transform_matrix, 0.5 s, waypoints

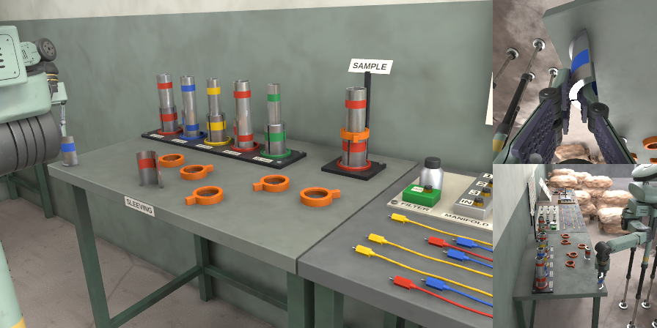R 528 475 79, -11 -32 -94, 96 -29 -2, 9. Base. Camera -59 -757 412, 71 62 -34, 65 -76 -5
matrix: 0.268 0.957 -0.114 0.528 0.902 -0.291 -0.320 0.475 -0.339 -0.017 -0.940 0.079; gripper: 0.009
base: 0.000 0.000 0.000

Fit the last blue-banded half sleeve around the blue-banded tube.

matrix: 0.259 0.959 -0.113 0.532 0.904 -0.282 -0.320 0.472 -0.339 -0.019 -0.940 0.094; gripper: 0.000
